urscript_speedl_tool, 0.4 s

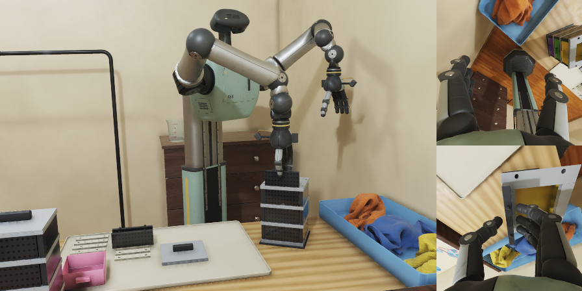R 210 330 1374, 1 100 4, 36 -4 93, 23, tips 0 -21 145, 23 20 147, 0 20 147, -23 20 147. L 476 162 1694, 0 100 0, -72 0 -69, 126, tips 0 76 145, 23 -74 147, 0 -74 147, -23 -74 147. Base. Camera 607, -1 17 99, 100 3 0

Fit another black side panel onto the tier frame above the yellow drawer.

speedl(in_tool([0.079, -0.020, -0.089, 0.00, 0.00, -0.02]), a=5) # right
rq_move(220) # right
set_thumb([0.000, 0.008, -0.001]) # right
set_index([0.000, -0.005, -0.002]) # right
set_middle([0.000, -0.005, -0.002]) # right
set_ring([0.000, -0.003, 0.000]) # right
speedl(in_tool([0.000, 0.000, 0.000, 0.00, 0.00, 0.00]), a=5) # left
rq_move(0) # left
set_thumb([0.000, 0.000, 0.000]) # left
set_index([0.000, 0.000, 0.000]) # left
set_middle([0.000, 0.000, 0.000]) # left
set_ring([0.000, 0.000, 0.000]) # left
set_base([0.000, 0.000, 0.000])
